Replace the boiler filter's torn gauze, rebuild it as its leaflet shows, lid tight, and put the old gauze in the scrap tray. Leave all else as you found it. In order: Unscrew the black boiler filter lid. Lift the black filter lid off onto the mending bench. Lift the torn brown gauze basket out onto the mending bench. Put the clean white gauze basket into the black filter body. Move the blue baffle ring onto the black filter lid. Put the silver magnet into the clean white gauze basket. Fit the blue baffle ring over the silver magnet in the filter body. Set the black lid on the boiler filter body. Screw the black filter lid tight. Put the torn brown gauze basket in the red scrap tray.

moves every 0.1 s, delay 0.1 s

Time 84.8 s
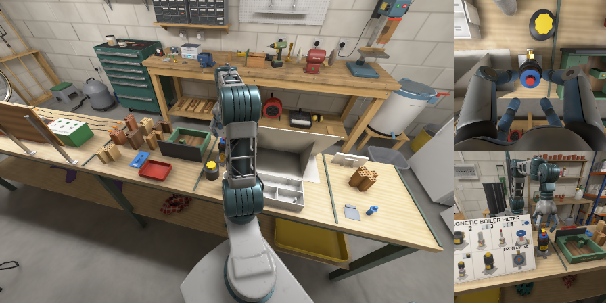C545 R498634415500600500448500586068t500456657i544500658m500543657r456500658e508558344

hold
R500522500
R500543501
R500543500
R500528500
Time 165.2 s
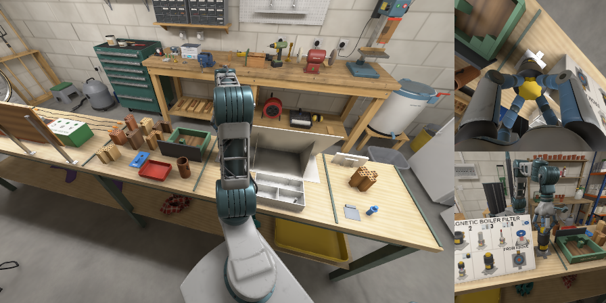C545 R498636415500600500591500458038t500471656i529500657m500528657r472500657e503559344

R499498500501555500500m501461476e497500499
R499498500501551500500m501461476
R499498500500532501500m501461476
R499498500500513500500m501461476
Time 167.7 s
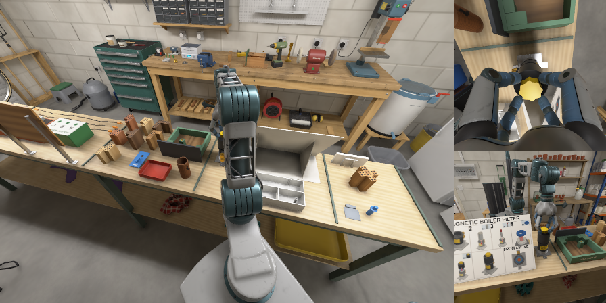C545 R497636415500600500586500550053t500464657i536500658m500536658r464500657e507558344

R500500500500448500500
R500500500500448500500
R500500500500448500500
R500500500500448500500e510501503
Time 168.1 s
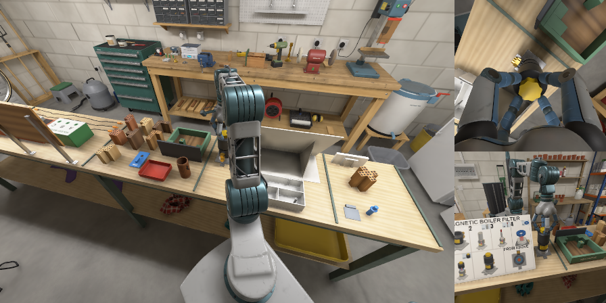C545 R497636415500600501528499596053t500464657i536500658m500536658r464500657e510558345

R500500500500448500500
R501500500500448500500
R500500500500448500500
R499500500500448499500
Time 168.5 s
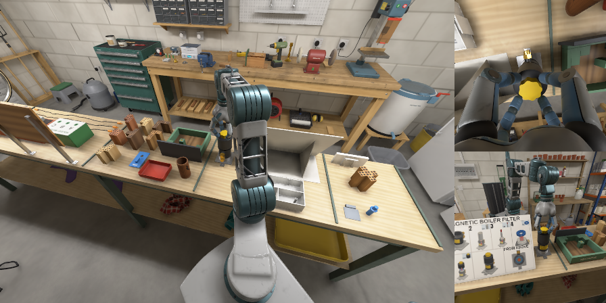C545 R497636415500600501454499589053t500464657i536500658m500536658r464500657e514559345

R500499500500448499500
R500499500500448500500
R500500500500448500500
R500500500500448500500
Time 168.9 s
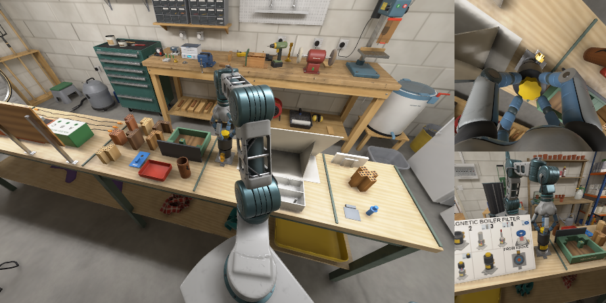C545 R497636415500600501406500533053t500464657i536500658m500536658r464500657e516559346

R500500500500459500500
R500500500500479500500
hold
hold
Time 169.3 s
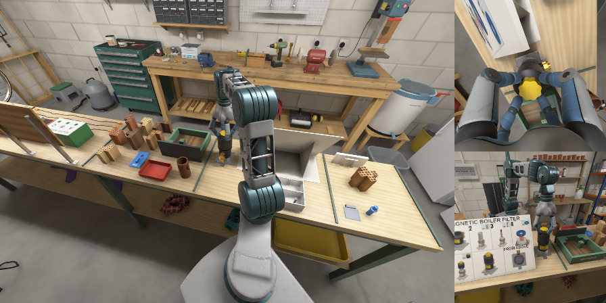C545 R497636415500600500402500478053t500464657i536500658m500536658r464500657e517560346

hold
Rt500504501i495500500m500494500r505500500
hold
Rt500504500i495500500
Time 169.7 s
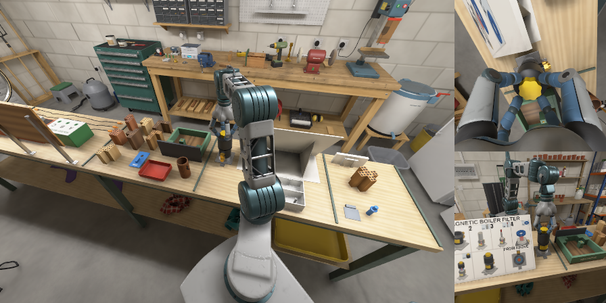C545 R497636415500600500403500478049t500466657i534500658m500534658r466500657e517560346

Rt500506500i495500500m500494500r505500500
Ri495500500m500494500
Rt500500499i499500500m500499500r501500500
Rt500510495i484500493m500484493r514500494
Rt500520490i470500484m500470483r529500485
Rt500527486i460500476m500460475r538500477
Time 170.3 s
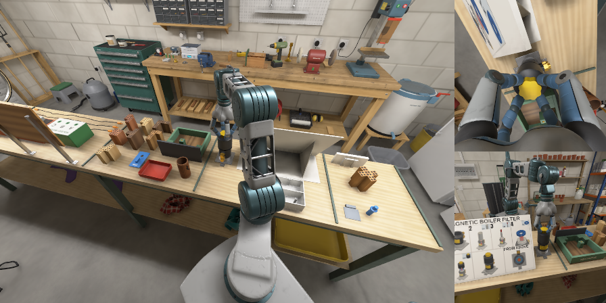C545 R497636415500600500403500478041t500469657i530500658m500529658r470500657e517560346

Rt500526487i462500477
R500499500500504500500
R500500500500511500500
R500500500500524500500
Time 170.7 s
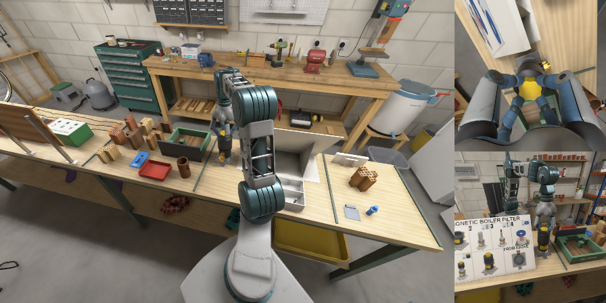C545 R497636415500600500402500480038t500471656i529500657m500528657r472500657e517560346

R500500500500539500500
R500500500500549500500
R500500500500552500500
R500500499500552500500e497499500
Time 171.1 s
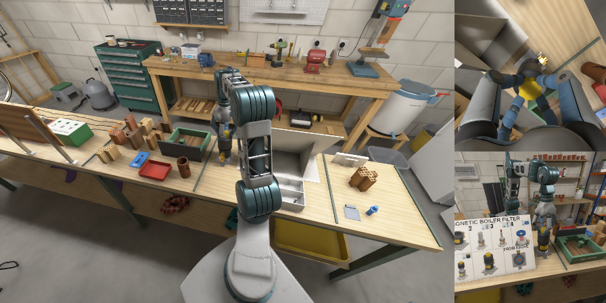C545 R497636415500600501404499529038t500471656i529500657m500528657r472500656e516559346

R500500499500552500500
R500500499500552500500
R500499499499552500500
R500499499499552500500
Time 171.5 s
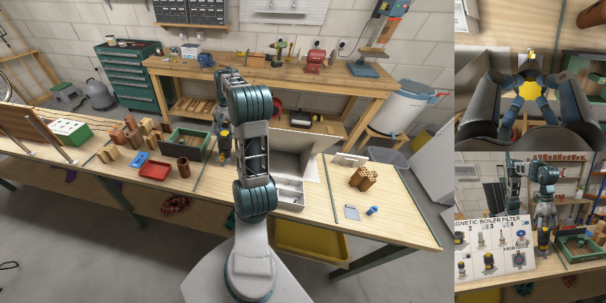C545 R497636415500600501451499587038t500471656i529500657m500528657r472500657e514559345

R500499499500552500500
R499499499500552500500
R499499499500552500500
R499499499500552500500
